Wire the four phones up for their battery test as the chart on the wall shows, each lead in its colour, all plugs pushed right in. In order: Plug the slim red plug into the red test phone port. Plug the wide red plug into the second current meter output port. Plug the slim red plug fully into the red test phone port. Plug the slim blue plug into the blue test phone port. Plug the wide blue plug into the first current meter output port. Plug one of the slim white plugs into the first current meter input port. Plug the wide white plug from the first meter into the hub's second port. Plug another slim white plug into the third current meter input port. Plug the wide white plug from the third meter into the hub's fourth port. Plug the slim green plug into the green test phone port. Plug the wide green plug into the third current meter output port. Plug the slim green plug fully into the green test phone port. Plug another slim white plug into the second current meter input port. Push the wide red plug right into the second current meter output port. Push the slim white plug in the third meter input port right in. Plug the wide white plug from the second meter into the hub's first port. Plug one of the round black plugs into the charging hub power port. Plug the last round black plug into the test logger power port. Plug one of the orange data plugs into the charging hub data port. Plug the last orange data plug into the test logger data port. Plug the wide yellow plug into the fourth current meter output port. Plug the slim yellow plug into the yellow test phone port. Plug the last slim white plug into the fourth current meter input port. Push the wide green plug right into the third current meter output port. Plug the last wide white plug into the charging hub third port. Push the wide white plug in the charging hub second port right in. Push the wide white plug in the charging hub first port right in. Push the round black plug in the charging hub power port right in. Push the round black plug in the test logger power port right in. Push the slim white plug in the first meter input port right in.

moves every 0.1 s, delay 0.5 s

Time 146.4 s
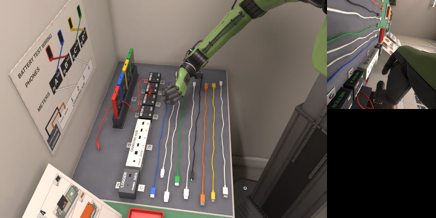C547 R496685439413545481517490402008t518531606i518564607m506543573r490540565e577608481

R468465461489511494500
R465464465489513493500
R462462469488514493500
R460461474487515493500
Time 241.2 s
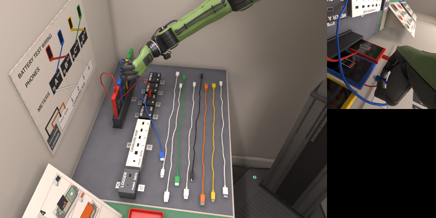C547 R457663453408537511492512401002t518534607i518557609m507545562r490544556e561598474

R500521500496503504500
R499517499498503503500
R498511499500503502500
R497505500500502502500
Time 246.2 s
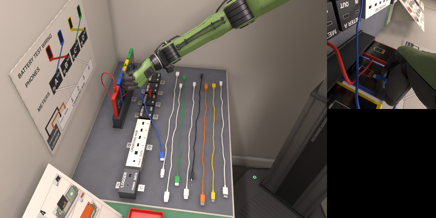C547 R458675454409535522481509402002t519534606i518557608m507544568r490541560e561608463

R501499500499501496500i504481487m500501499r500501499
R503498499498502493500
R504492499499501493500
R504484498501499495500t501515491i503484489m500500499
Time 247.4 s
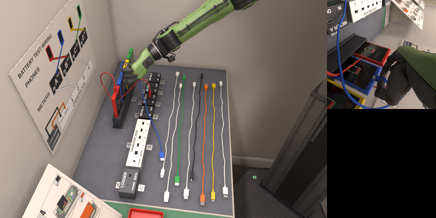C547 R459665453414546522481512403001t518534607i520557609m507545562r490543555e562598476

hold
hold
R500500500
hold
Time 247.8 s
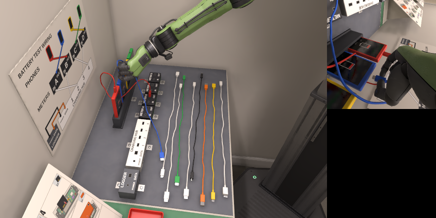C547 R455663453413544523480512403001t518534607i520557609m507545562r490543555e561596476

hold
R500500501497498501500
R501500502493496502500
R502500502491496503500
R502500501492496503500
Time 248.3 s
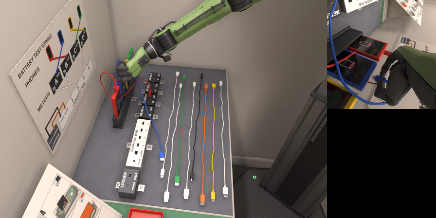C547 R454664453413543523479510403001t518534607i520557609m507545562r490543555e560599473

R502501500495498502500
R501502500
hold
R500501500500500501500
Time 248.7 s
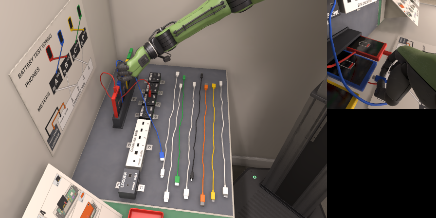C547 R454664454411542519481505402001t518534607i520557609m507545562r490543555e560599473

R500501500
R499501500500501500500
R501501500
R502501500500499500500
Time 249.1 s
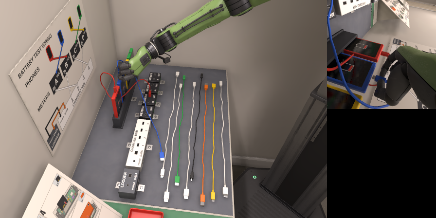C547 R455664454410541513485497401001t518534607i520557609m507545562r490543555e560601470

Rt502510495i500489494r500500501
R499501500500501500500i500490494
R499501500500501500500
R500502499t502511495
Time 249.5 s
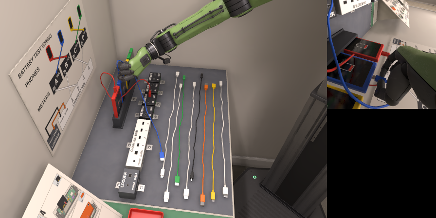C547 R455665454409541513484497401001t518534607i520557609m507545562r490543555e560601470

Rt502513494i502488493
Rt502515492i503486491
R500501500t503517491i504485490
Rt503518489i504483488
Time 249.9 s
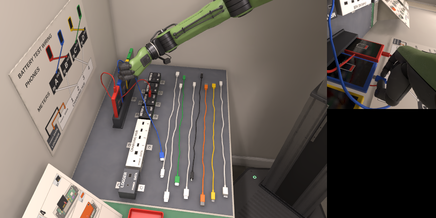C547 R455665454410541513485497401002t518534607i518557609m507545562r490543556e560602470

Rt503520488i504482487
hold
R501501500
R502501500500500499500
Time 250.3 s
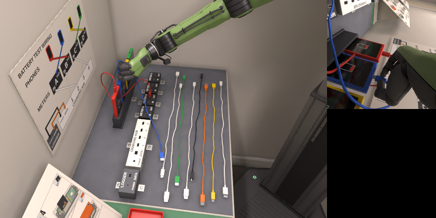C547 R455665454409540513484497401002t518534607i519557609m507545562r490543556e560602469

R502501500
R502501500500500499500
R501502500
hold
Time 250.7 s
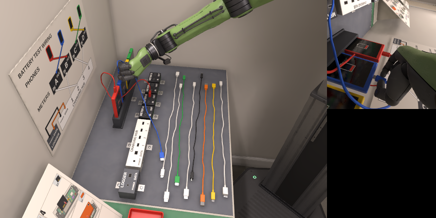C547 R455665454409540513484497401002t518534607i519557609m507545562r490543556e560602469

R500502500
hold
R500502500500500500500
hold
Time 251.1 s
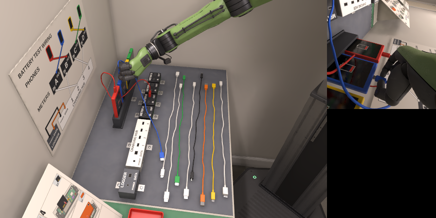C547 R456665454410542513485497401002t518534607i519557609m507545562r490543556e560601470

hold
R501503501t504521487i504480486
Ri504480485
R501503501500500500500
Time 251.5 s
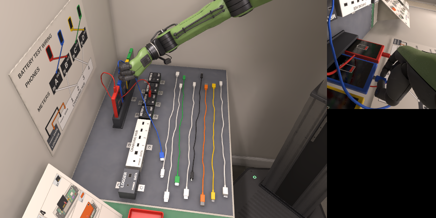C547 R456665453410541513485497401002t518534607i519557609m507545562r490543556e560601470

R501504501
R500504501
R500504501500501501500
hold
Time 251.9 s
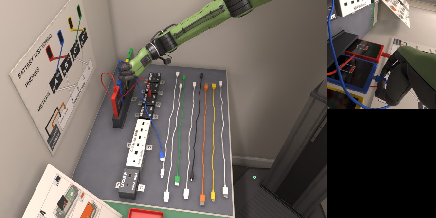C547 R456665453410541513485497401002t518534607i519557609m507545562r490543556e560602470

R502505501
R501505502
hold
R500506502
